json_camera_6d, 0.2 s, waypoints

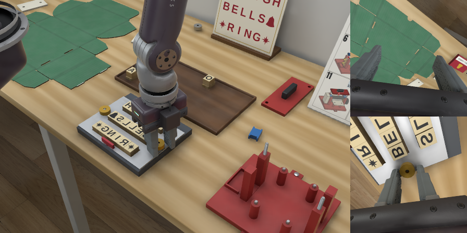R -28 57 783, 1 75 66, 82 -38 43, 30. L -500 -354 930, 1 75 66, -95 -19 23, 94. Base. Camera 1396, -1 -75 -66
{"right": {"position": [-0.028, 0.057, 0.783], "rotation": [-0.570, -0.540, 0.619, 0.821, -0.381, 0.425], "gripper": 0.030}, "left": {"position": [-0.500, -0.354, 0.930], "rotation": [-0.303, 0.631, -0.715, -0.953, -0.194, 0.232], "gripper": 0.094}, "base": [0.000, 0.000, 0.000]}

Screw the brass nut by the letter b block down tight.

{"right": {"position": [-0.025, 0.055, 0.785], "rotation": [-0.881, -0.308, 0.359, 0.473, -0.582, 0.661], "gripper": 0.030}, "left": {"position": [-0.500, -0.354, 0.930], "rotation": [-0.303, 0.631, -0.715, -0.953, -0.195, 0.232], "gripper": 0.094}, "base": [0.000, 0.000, 0.000]}
